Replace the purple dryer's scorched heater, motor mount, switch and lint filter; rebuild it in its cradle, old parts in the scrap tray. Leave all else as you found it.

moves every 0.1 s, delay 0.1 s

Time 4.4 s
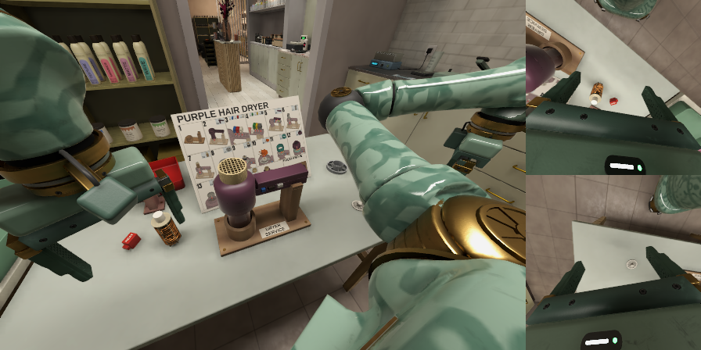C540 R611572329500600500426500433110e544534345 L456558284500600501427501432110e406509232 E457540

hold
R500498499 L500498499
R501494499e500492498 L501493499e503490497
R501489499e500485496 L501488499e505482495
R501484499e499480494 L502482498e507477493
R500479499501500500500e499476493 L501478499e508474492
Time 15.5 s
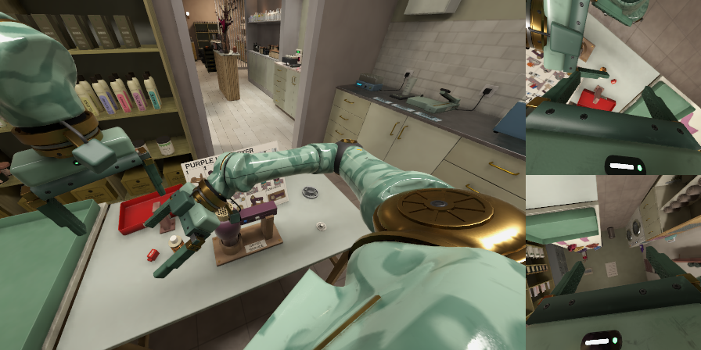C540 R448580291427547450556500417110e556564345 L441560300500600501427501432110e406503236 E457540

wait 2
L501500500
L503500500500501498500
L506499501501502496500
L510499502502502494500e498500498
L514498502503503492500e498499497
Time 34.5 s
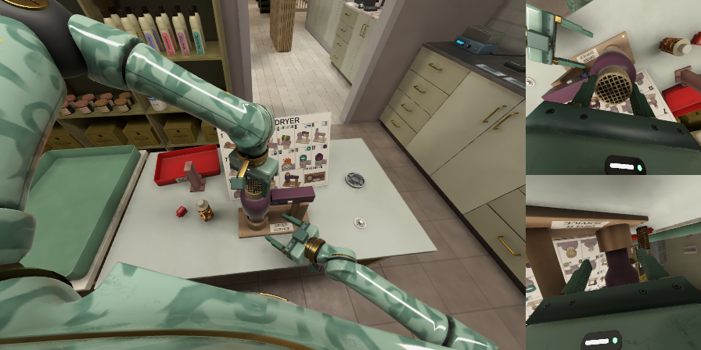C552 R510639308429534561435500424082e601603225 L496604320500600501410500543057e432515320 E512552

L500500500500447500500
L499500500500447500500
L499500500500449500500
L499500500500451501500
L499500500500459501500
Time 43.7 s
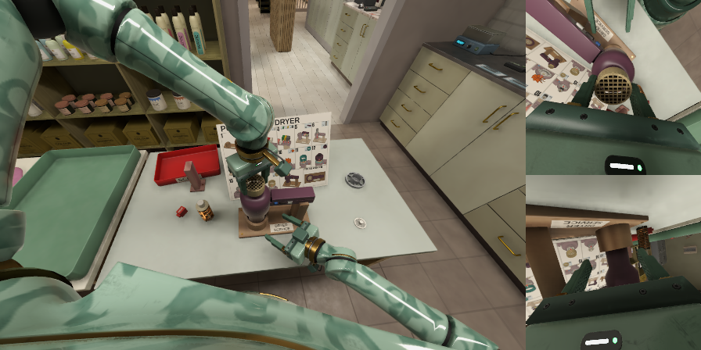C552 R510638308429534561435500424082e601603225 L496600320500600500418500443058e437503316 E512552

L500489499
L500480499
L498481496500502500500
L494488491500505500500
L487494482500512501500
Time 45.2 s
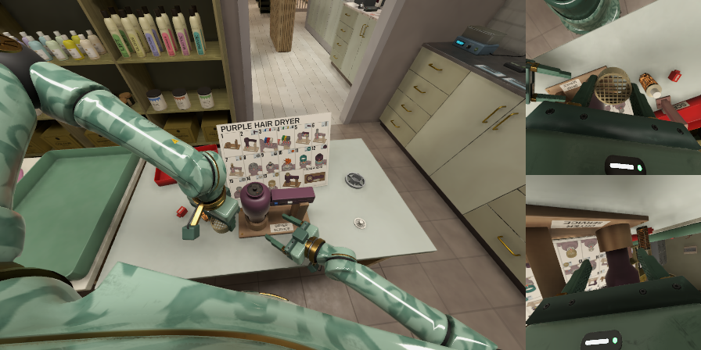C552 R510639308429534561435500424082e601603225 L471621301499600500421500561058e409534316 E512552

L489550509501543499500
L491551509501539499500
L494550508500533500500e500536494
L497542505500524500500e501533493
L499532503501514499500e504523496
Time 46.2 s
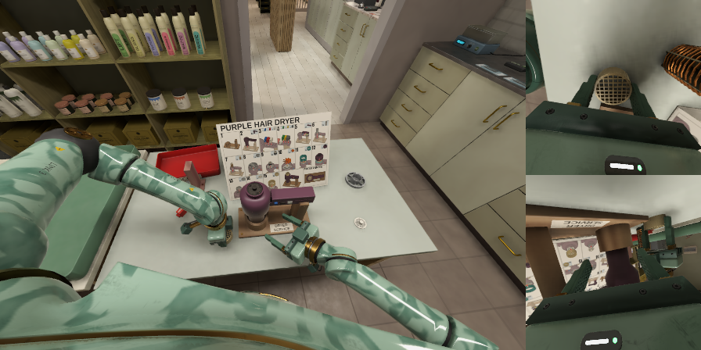C552 R510638308429534561435500424082e601603225 L466657306500600501488499599059e409559312 E512552

hold
hold
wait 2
L500489500
L500478500
L500467500
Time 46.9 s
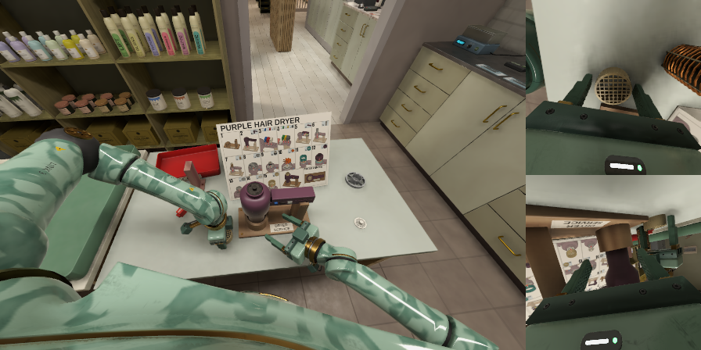C552 R510638308429534561435500424082e601603225 L466656305500600500488500599073e408558312 E512552

L501460500
L503454502
L505451503
L508449504
L512450505
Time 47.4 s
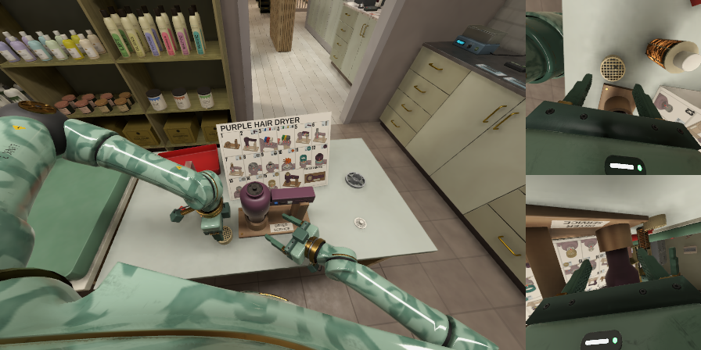C552 R510638308429534561435500424082e601603225 L468631307500600501488499599073e404542313 E512552

L516452508
L520454510500500501460
L524457512500500501460
L528459513500500500467
L532462515
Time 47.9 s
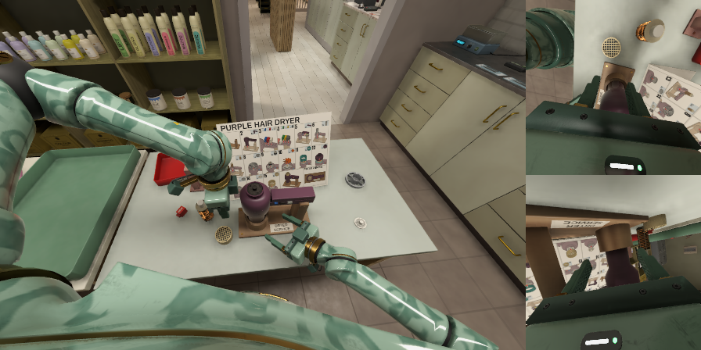C552 R510638308429534561435500424082e601603225 L478607312500600501488499599032e412525317 E512552

L533466516
L531474515
L527482513
L519492509
L512501505
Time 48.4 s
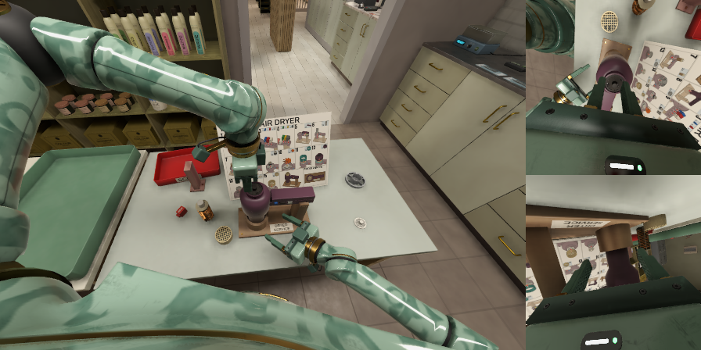C552 R510638308429534561435500424082e601603225 L494593319500600501488499599028e425517319 E512552

L505509503
L501514501
L500510500
L500504499500500500500
hold
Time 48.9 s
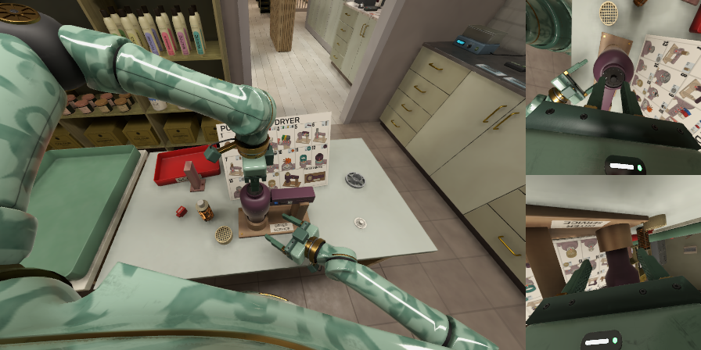C552 R510638308429534561435500424082e601603225 L496597320500600501488499599028e427520320 E512552

hold
hold
L499504500
L500510501
L500513501
L500512500
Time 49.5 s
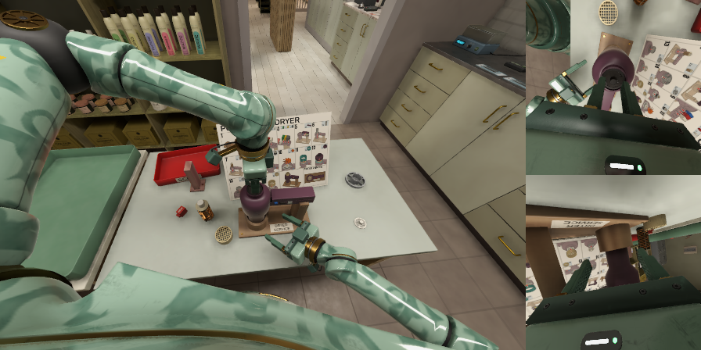C552 R510638308429534561435500424082e601603225 L496601320500600500488500599028e428523321 E512552

L500507499
hold
hold
L500499500500500500480
hold
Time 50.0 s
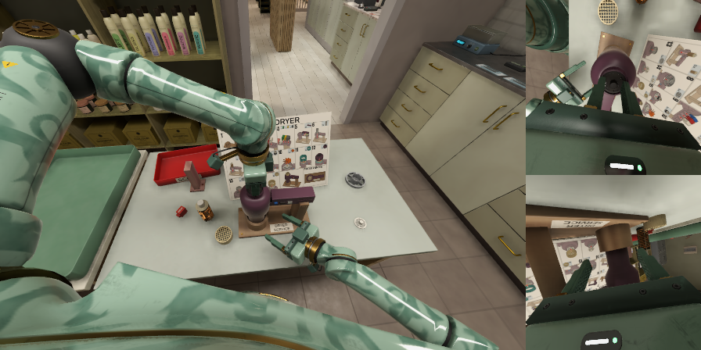C552 R510638308429534561435500424082e601603225 L496603320500600501488499599027e428524321 E512552

hold
hold
hold
L500500499500500500497
L500500499500500500497
L500500500500500500504
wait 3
L499492499
L498485500
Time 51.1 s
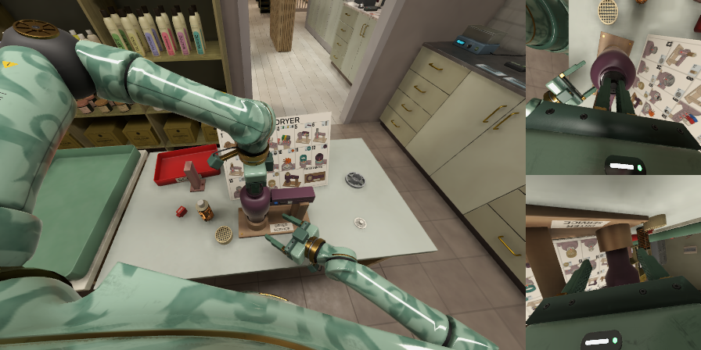C552 R510638308429534561435500424082e601603225 L496603321500600500488500599011e428524321 E512552

L494486503500501500500
L488491508500503500500
L478495515500505500500
L468497521500507500500
L461500525500509500500
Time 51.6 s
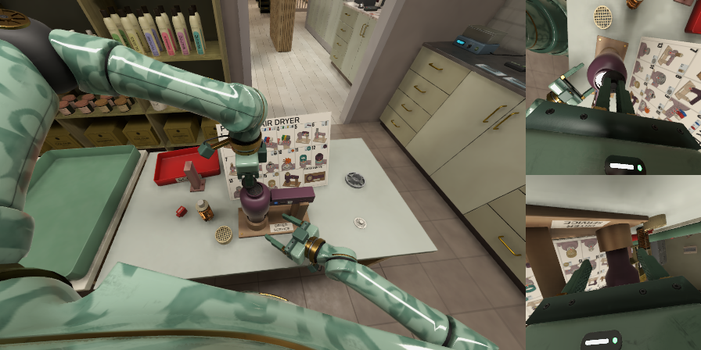C552 R510638308429534561435500424082e601603225 L489597325500600500493500600011e418522318 E512552

L457502528500511500500
L456504529500513500500
L457506529501514500500
L457508529501515500500
L457508529501516500500
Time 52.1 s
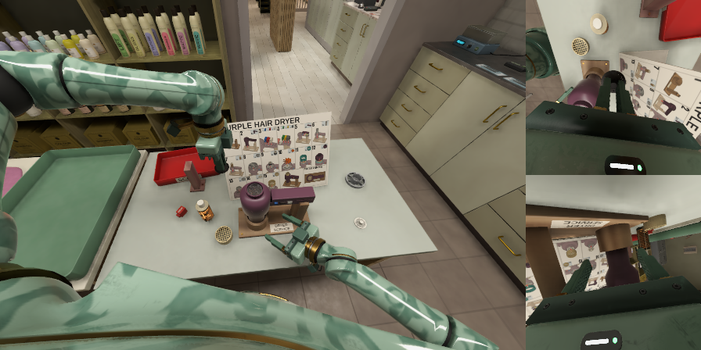C552 R510638308429534561435500424082e601603225 L468599339501600500513500599011e403528312 E512552

L457510529500517500500e482508488
L458511528501517501500e486508490
L458513528501517501500
L459516528501517500500
L460519528501517500500
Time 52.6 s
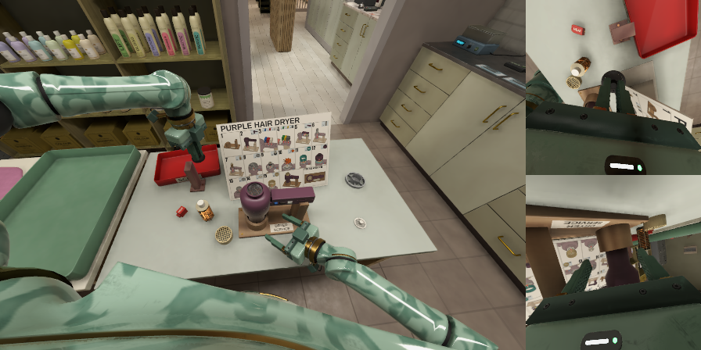C552 R510639308429534561435500424082e601603225 L445605354500600500542500591011e393534307 E512552

L461522527501516500500
L463526525501516500500
L466531524501515500500
L471536521501514500500
L476540518501513500500
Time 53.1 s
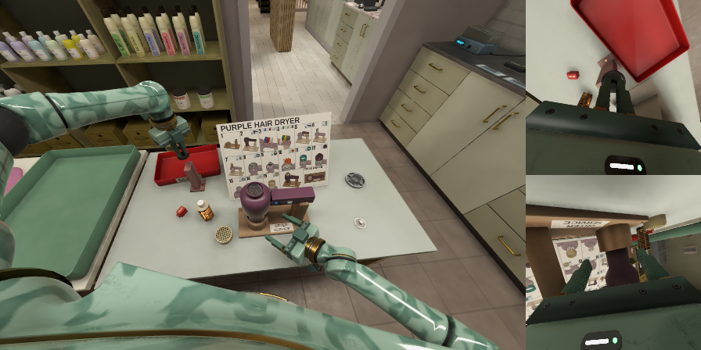C552 R510638308429534561435500424082e601603225 L425618368500600500567500574011e393543306 E512552

L483543513502511500500e515521508
L490544508502509500500
L496538504501506501500
L500529502
L502516500501501500500
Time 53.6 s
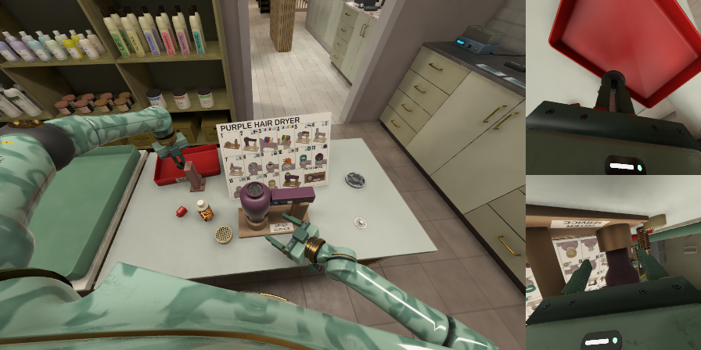C552 R510638308429534561435500424082e601603225 L415641374500600500580500561011e403556310 E512552

hold
hold
hold
hold
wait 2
L501499500
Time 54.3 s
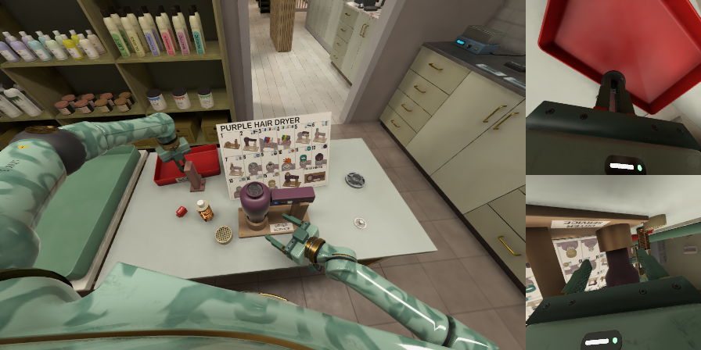C552 R510638308429534561435500424082e601603225 L416644374500600501580499560011e403557310 E512552

hold
hold
hold
L497502504
L495505507
L495511506
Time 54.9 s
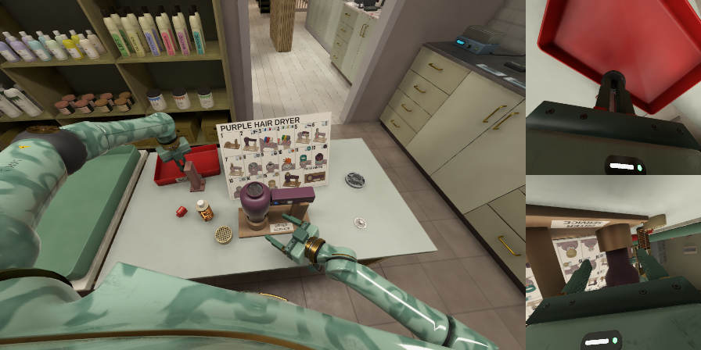C552 R510638308429534561435500424082e601603225 L415644375500600501580499560011e405558311 E512552

L496517504
L497521502
L499522502
L500519501
L500515500
